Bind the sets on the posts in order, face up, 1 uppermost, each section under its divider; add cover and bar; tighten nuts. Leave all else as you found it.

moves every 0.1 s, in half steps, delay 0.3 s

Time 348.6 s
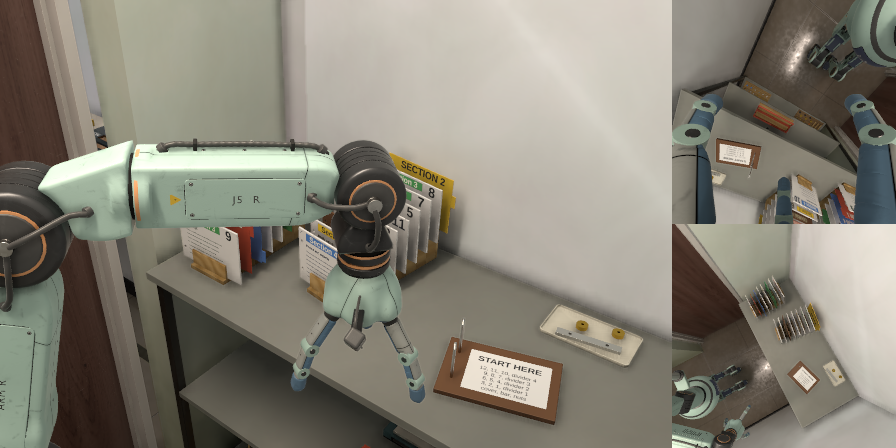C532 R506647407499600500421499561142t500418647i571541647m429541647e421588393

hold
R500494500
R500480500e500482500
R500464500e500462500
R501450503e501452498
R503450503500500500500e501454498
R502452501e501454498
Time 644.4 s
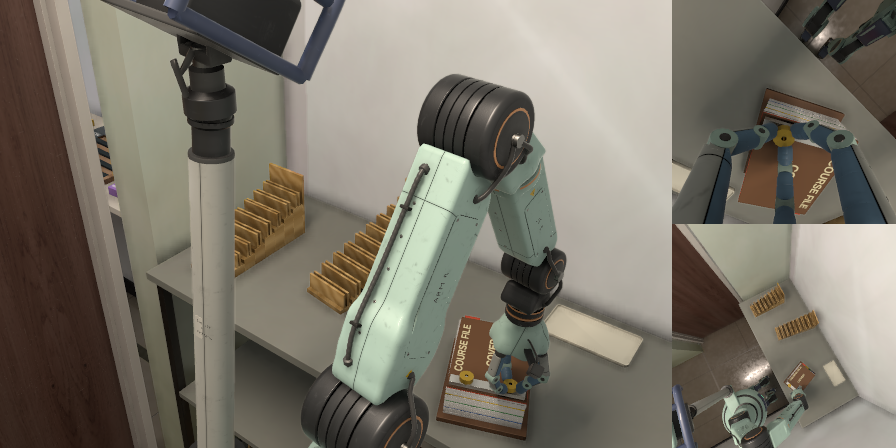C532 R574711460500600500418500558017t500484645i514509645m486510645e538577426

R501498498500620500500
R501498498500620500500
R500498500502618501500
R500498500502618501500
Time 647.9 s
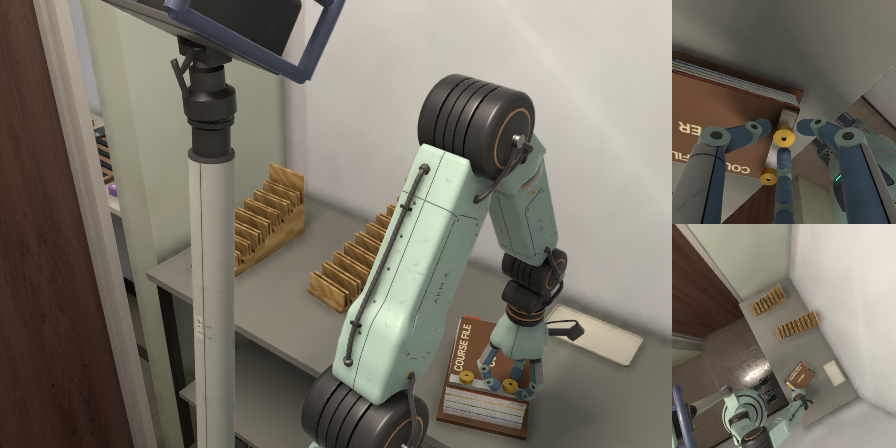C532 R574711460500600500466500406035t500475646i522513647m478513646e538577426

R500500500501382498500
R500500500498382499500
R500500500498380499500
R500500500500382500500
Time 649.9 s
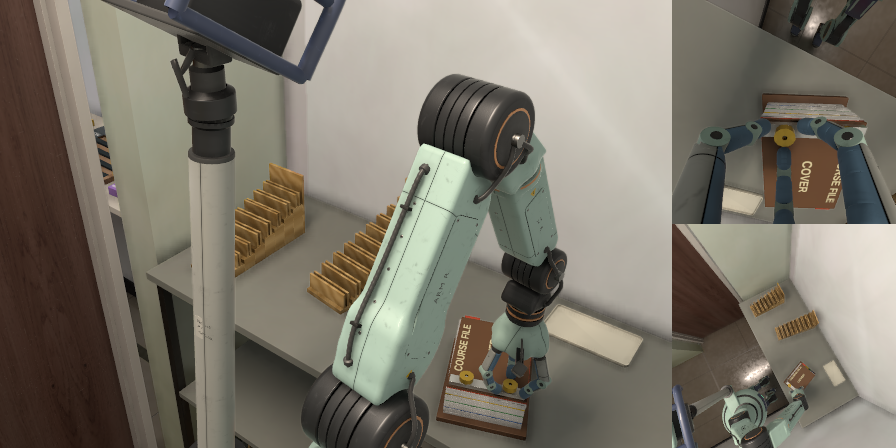C532 R574711460500600500422500562036t500474646i522513647m478513646e538577426

R500500500500390500500t500504501i495497500m504498500
R500500500500432500500t500503501i496498501m503498501
Rt500502501i503502501m501499502
Rt500504500m503498501
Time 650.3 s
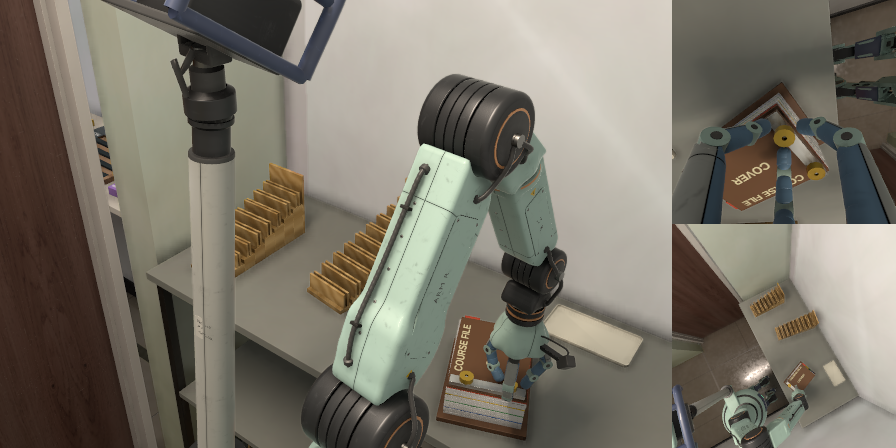C532 R574711460500600500403500477031t500476646i520511646m480512646e538577426

R500500500500500500500t500510496i486492493m512493494
Rt500520489i472484483m525486483
Ri475485485
Rt500515492i480489488m520489487
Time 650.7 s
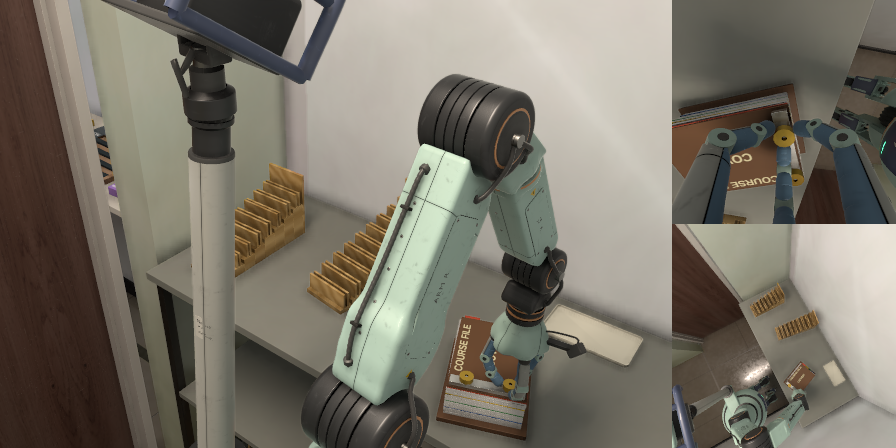C532 R574711460500600500414500449025t500480647i519511647m483510647e538577426

Rt500514493i481490489
hold
Rm519489488
hold
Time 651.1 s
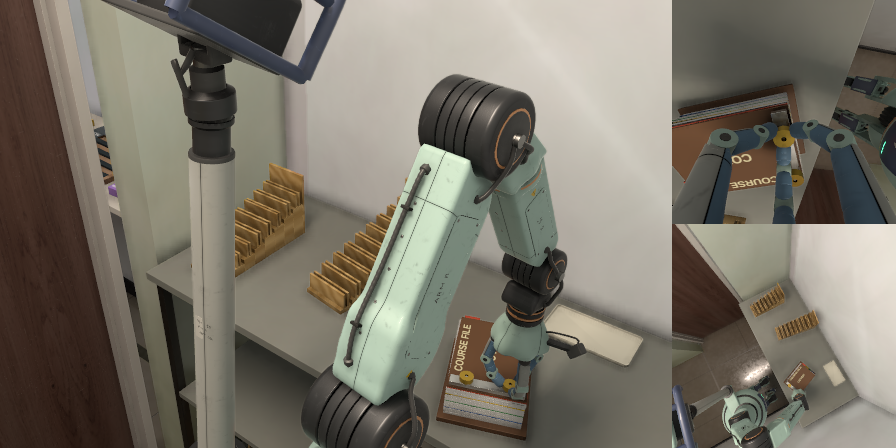C532 R574711460500600500414499449018t500483645i515508645m485509646e538577426

hold
R500498500500550500500
R500498500500600500500t500513493i481491489m518489488
R500498500500616500500t500514492i479491488m519487487
R501498503500618500500t500517491i477490486m522486485
R501498503501618498500t500519489i474488483m525485482
R502498501501618498500t500521488i472487481m526484480
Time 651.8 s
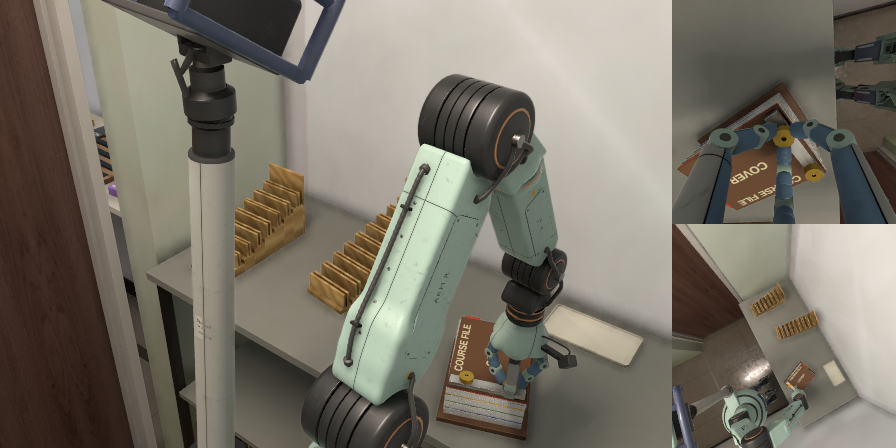C532 R574711460499600500400499495018t500483645i515507645m485509646e538577426

R502498501502618501500m526483480
R502498501502618501500
R502498501500620500500i471487480
R502498501500620500500
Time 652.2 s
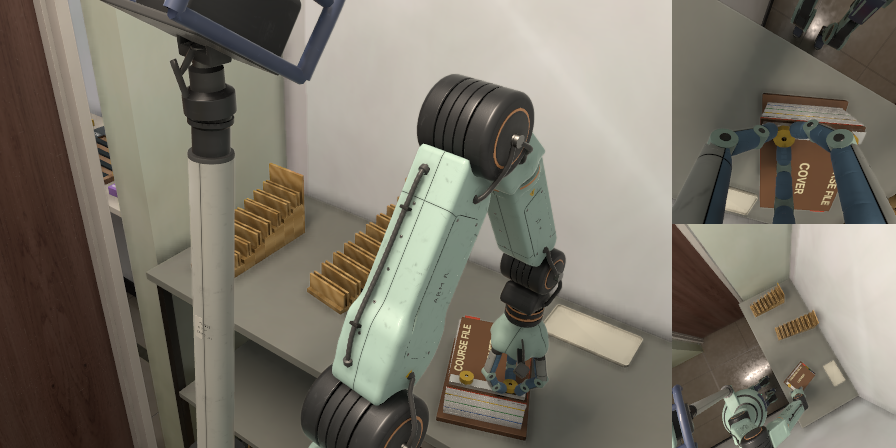C532 R574711460500600500442500582018t500483645i515508645m485508646e538577426

R502498501500618500500
R502498501500618500500
R502498501500618500500
R503498499502618501500
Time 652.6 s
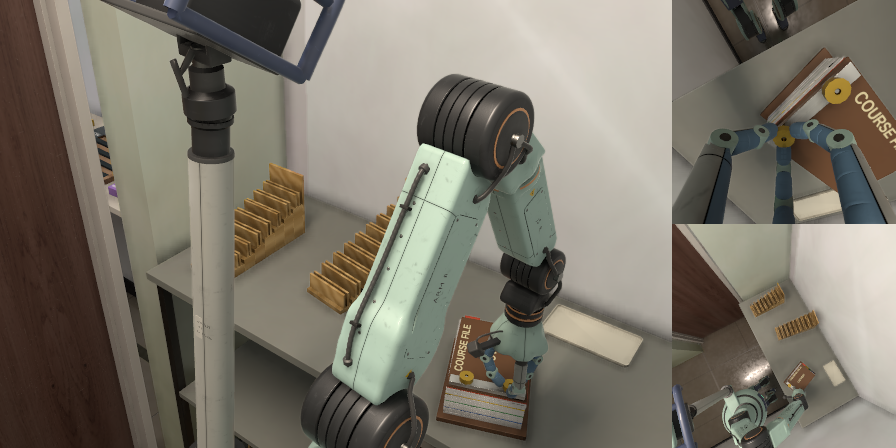C532 R574711460500600500518500598018t500483645i514508645m485508646e538577426

R503498499502618501500
R503498499500618500500
R503498499500618500500
R501498498500620500500
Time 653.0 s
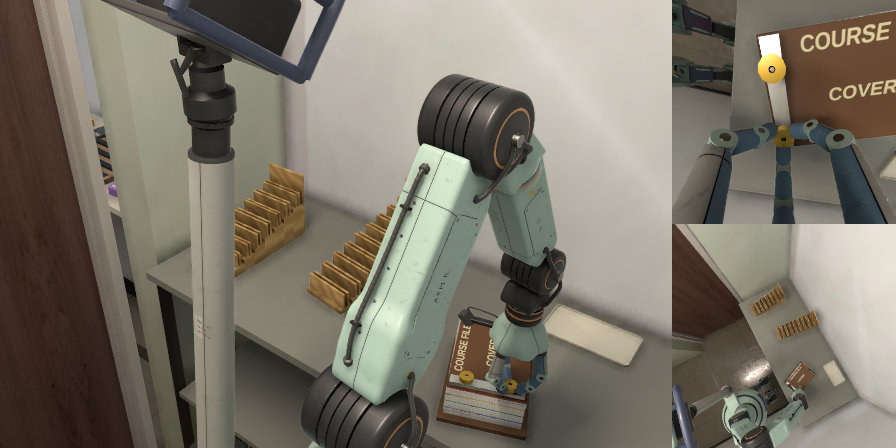C532 R574711460500600500588500548017t500483645i514507645m485508646e538577426

R501498498500620500500
R501498498500618500500
R501498498500618500500
R501498498500618500500
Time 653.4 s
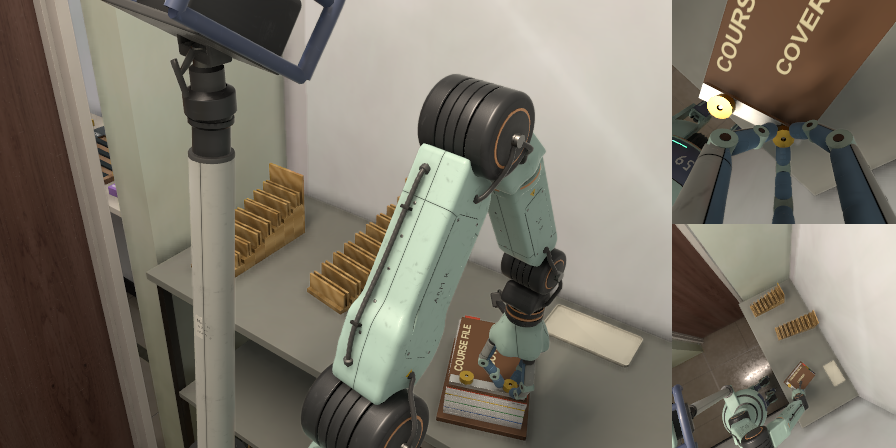C532 R574711460500600500592500460017t500483645i514507645m484508646e538577426

R501498498500616500500t499520489i472488481
R498498499500618500500
R498498499500620500500
R498498499500612500500t499515492i478490487m521487487
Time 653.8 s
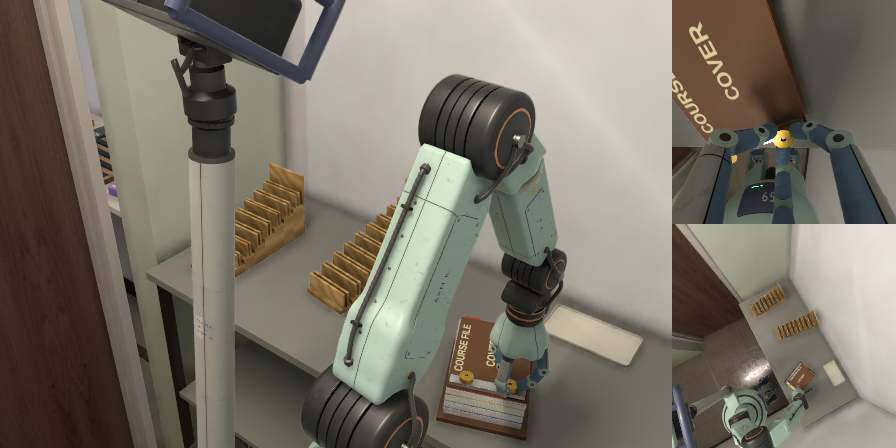C532 R574711460500600500516500401017t500483645i513508645m484508646e538577426

R500498500500568500500t500505498i492496497m508495497
R499498502500524500500t500499500i501500500m499500500
Rt500497500i502501500m498501500
Rt500496499i503502499m496502499
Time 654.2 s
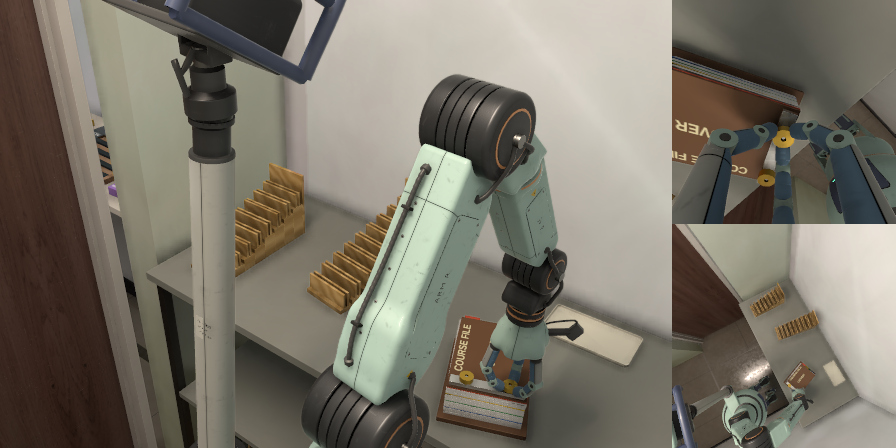C532 R574711460500600500445499416019t500483645i514508645m484508646e538577426

R500500500t500494500i506504500m495503500
Rt500495501i507505500m496503500
Ri505503501
Ri502501501m499502500
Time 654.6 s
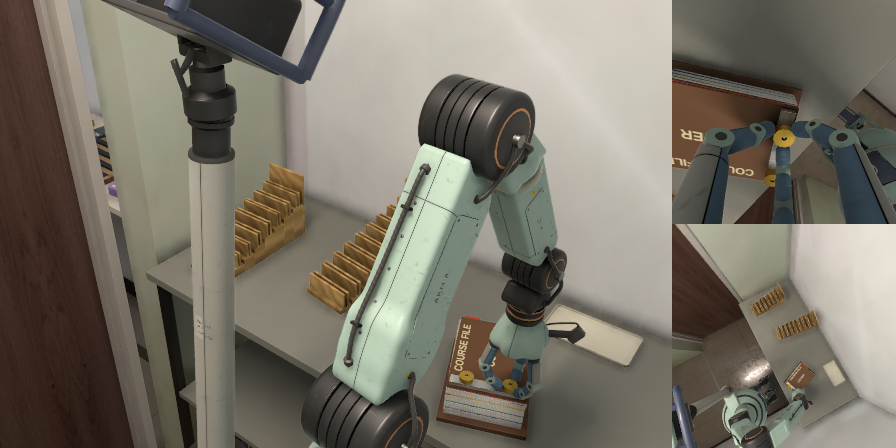C532 R574711460500600500443499418028t500478645i518510645m480510646e538577426

hold
Rt500499500
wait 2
R500500500500450500500
R500500500500400500500
R500500500500384500500
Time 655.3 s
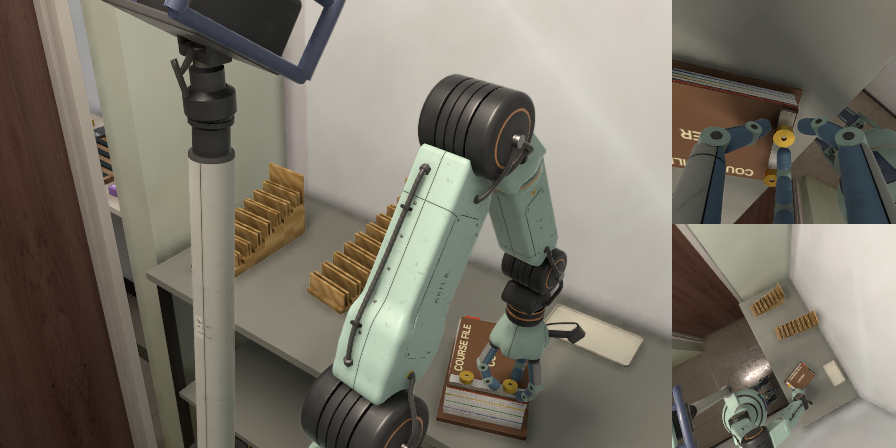C532 R574711460500600500444499417036t500474646i523513647m478513646e538577426

R500500500500382500500
R500500500500382500500
R500500500500382500500
R500500500500380500500
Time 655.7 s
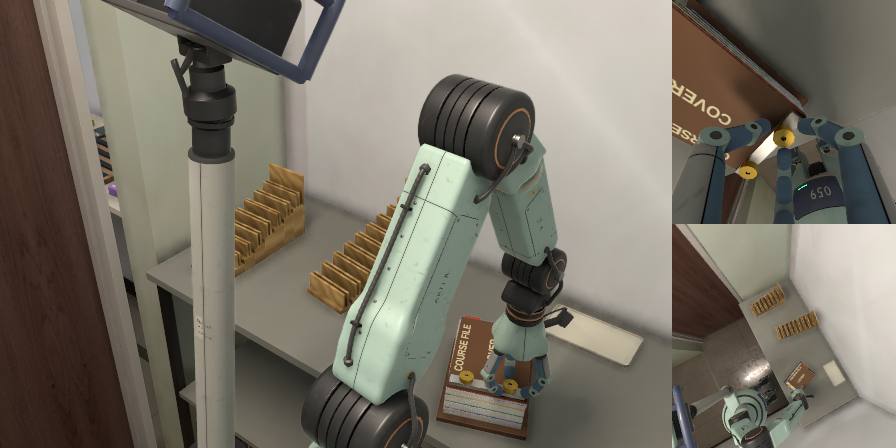C532 R574711460500600500499500400036t500474646i523513647m478513646e538577426

R500500500500380500500
R500500500500382500500
R500500500500382500500
R500500500500382500500
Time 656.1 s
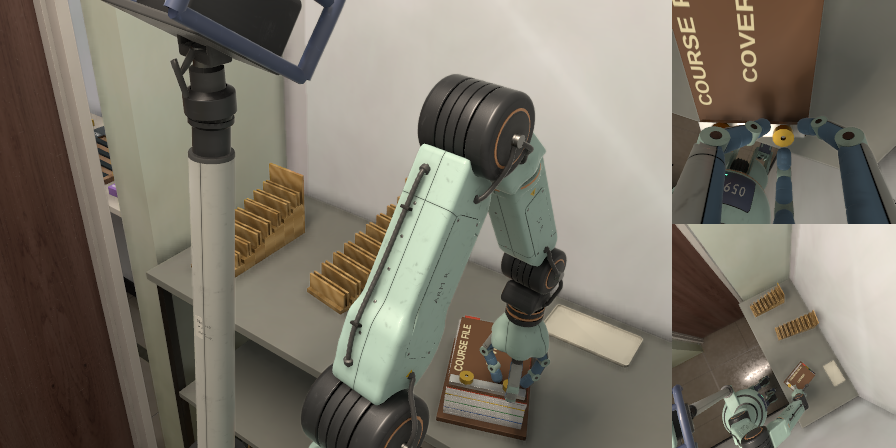C532 R574711460500600500585500447036t500474646i523513647m478513646e538577426

R500500500500382500500
R500500500500380500500
R500500500498382499500
R500500500498384499500
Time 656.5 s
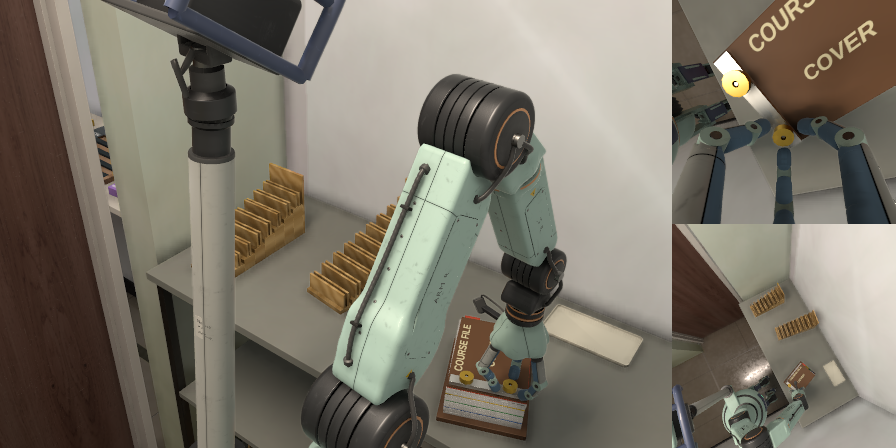C532 R574711460500600500594500533036t500474646i523513647m478513646e538577426

R500500500500382500500
R500500500500382500500
R500500500500382500500
R500500500498382499500
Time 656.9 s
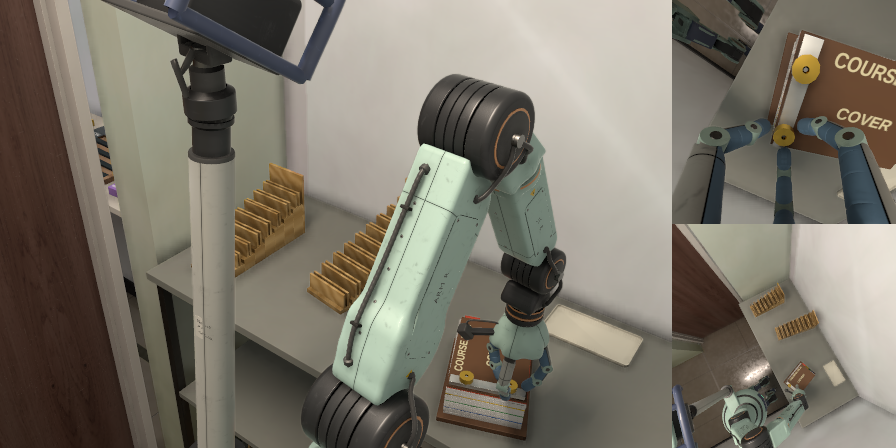C532 R574711460500600500533500594036t500474646i523513647m478513646e538577426

R500500500498382499500
R500500500500380500500
R500500500500382500500
R500500500500382500500
